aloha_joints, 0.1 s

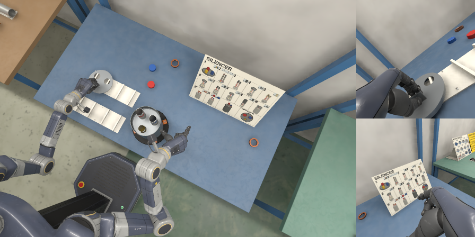R joints 62 58 -54 113 33 -89 87, 547 -320 337, 53 37 -76, 57 -82 0, 72, tips 15 -12 123, 15 106 124, 7 44 74, -10 40 66, -21 39 60. L joints -9 9 17 83 11 -31 -16, 595 228 39, 42 0 -91, -91 0 -42, 0, tips 15 -41 123, 24 -53 126, 6 -54 125, -10 -42 56, -22 -42 51. Torso joints 589. Base. Camera 441 -379 1260, 16 8 -98, 46 -89 1
[-0.159, 0.155, 0.304, 1.456, 0.197, -0.539, -0.273, 0.00, 0.015, -0.041, 0.123, 0.024, -0.053, 0.126, 0.006, -0.054, 0.125, -0.010, -0.042, 0.056, -0.022, -0.042, 0.051, 1.087, 1.018, -0.941, 1.967, 0.569, -1.559, 1.511, 0.75, 0.015, -0.012, 0.123, 0.015, 0.106, 0.124, 0.007, 0.044, 0.074, -0.010, 0.040, 0.066, -0.021, 0.039, 0.060, 0.589, 0.000, 0.000, 0.000]

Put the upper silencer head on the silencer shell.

[-0.165, 0.162, 0.306, 1.516, 0.171, -0.599, -0.245, 0.00, 0.020, -0.077, 0.103, 0.018, -0.032, 0.115, 0.004, -0.035, 0.113, -0.011, -0.042, 0.057, -0.022, -0.042, 0.051, 1.112, 1.011, -0.932, 1.972, 0.550, -1.577, 1.520, 0.75, 0.014, -0.012, 0.123, 0.015, 0.106, 0.124, 0.007, 0.044, 0.074, -0.010, 0.040, 0.066, -0.021, 0.039, 0.059, 0.589, 0.000, 0.000, 0.000]
